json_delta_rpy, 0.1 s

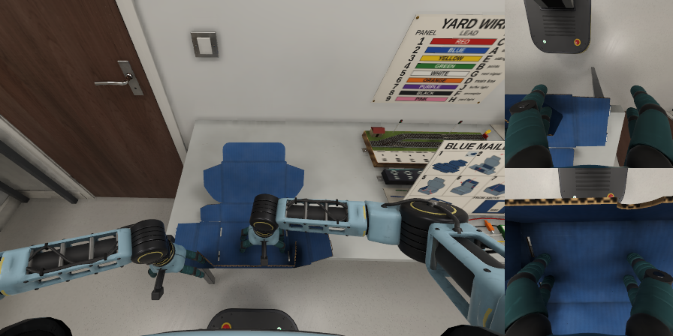R 346 -25 815, 0 0 -100, -1 100 0, 105, tips 19 -61 131, 19 61 131, -19 61 131, -19 -61 131. L 269 212 840, 0 0 -100, -1 100 0, 112, tips 18 66 131, 19 -66 131, -19 -65 131, -19 67 131. Base. Head 1 53. Camera 124 3 1504, 60 1 -80, 2 -100 0

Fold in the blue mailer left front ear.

{"right": {"position": {"x": 0.3, "y": 0.0, "z": -0.1}, "grip": 0.91}, "left": {"position": {"x": 7.1, "y": -13.6, "z": -1.2}}}
